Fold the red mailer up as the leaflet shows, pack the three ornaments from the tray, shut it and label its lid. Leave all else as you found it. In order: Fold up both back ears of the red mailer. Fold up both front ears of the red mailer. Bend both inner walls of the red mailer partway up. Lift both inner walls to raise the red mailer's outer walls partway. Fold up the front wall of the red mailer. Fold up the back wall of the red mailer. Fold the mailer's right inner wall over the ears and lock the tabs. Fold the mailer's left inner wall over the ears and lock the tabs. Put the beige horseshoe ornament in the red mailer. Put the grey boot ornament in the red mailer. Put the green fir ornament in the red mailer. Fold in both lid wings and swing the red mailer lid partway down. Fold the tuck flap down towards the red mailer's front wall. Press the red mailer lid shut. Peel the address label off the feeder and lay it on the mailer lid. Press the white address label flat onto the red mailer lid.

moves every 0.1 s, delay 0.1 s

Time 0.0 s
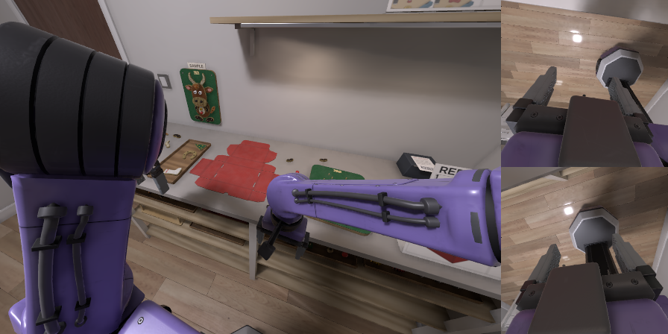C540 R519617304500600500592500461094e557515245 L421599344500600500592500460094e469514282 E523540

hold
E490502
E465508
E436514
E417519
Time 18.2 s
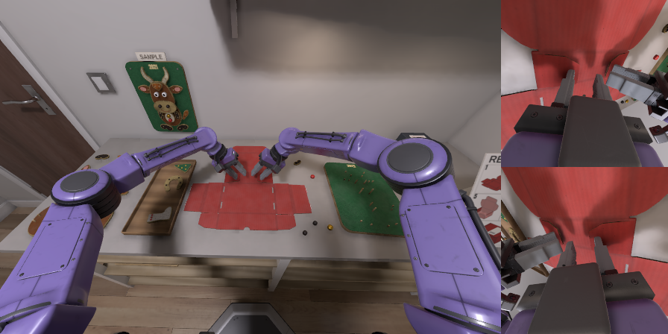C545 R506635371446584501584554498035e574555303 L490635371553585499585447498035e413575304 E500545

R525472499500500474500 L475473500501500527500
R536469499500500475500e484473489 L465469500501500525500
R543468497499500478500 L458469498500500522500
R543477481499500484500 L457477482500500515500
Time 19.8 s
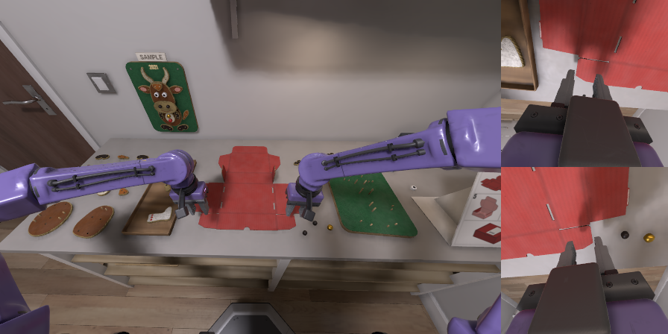C545 R537630323492600501600508497035e578517274 L457629325508600501600492498035e384557280 E500545

hold
hold
R498511499 L500510498
R497522498 L500521498
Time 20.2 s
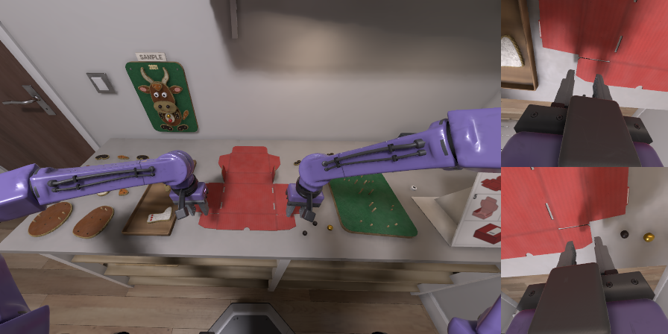C545 R537630323492600500600508497035e578517274 L457630325508600500600492498035e384557280 E500545

R497528499e493511517 L500528498
R498525500 L500526500
R499519500 L500519500
R500512499 L501512500
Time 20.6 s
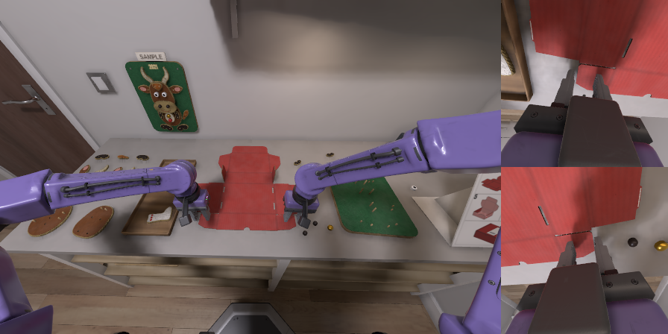C545 R536639322492600500600508498035e576520279 L457639324508600500600492498035e384559281 E500545

R498506499 L503506499
R497502500 L505502499
R502502500 L511501499
R506502499 L515501500
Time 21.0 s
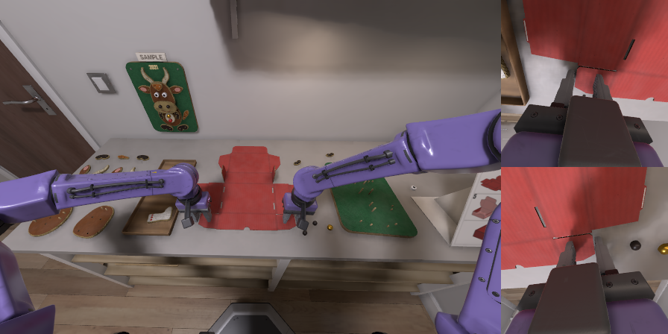C545 R536641323493600500600507498036e574521281 L457641325507600500600493497036e385560283 E500545

L514501500
R504502500 L511501500e504503505
R501501501 L509500500
R499499501 L508498500
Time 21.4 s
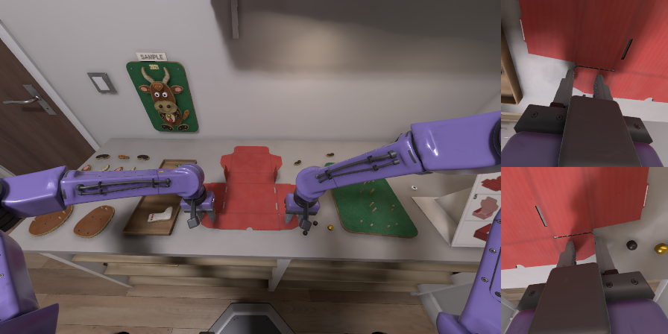C545 R538641322493600500600507498036e575521281 L461641324506600500600494498037e388559285 E500545

R498495501 L507494501
R495489500 L506489500
R491482500 L507482499
R487477500 L510477498
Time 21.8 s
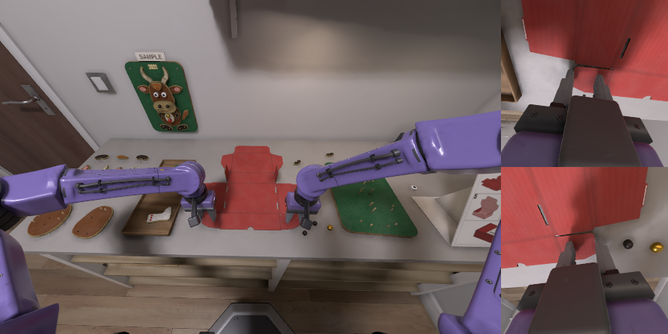C545 R538638322494600500600506498037e575520279 L462638324506600500600494498037e388558285 E500545

R482474501500500504500 L516474499500500497500
R477474501500500506500 L522475499500500495500
R471478502500500508500 L528477499500500492500e507496504
R467483502501500510500 L533482499499500490500e507500506
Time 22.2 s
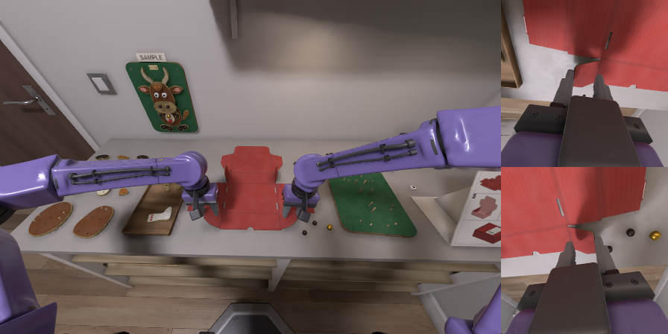C545 R533629323492600500600508498037e576518276 L466629325508600500600492498037e390554286 E500545

R463490502501500512500 L535490499499500489500e507504508
R462498502500500513500 L536498499499500488500
R463507502500500514500 L535507499499500486500
R466515502500500515500 L534514499499500485500
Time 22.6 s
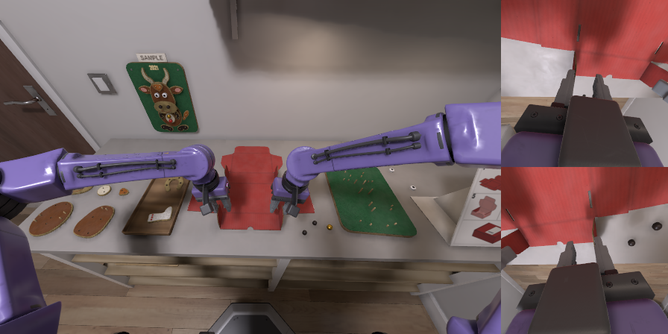C545 R522623323482598501598518497035e577518275 L477623325518598501598482498035e393553289 E500545

R471521502500500516500 L529521499499500484500
R476525502500499517500 L524526500499501484500
R481520502501500519500 L519520501500500482500e486532498
R487519499501500519500 L513518499500500481500e484532494
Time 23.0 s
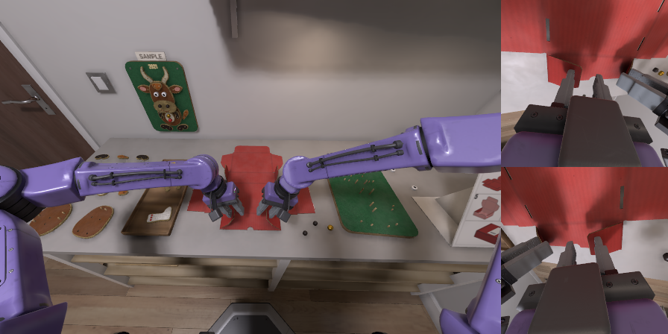C545 R510630323461592500592539498035e581524281 L489630323538592499592462498035e393559290 E500545

R493516498501500516500 L507516499500500484500e484528492
R496512499501500511500 L503513500500500488500
R499507500500500506500
R500503500500500501500 L500502500
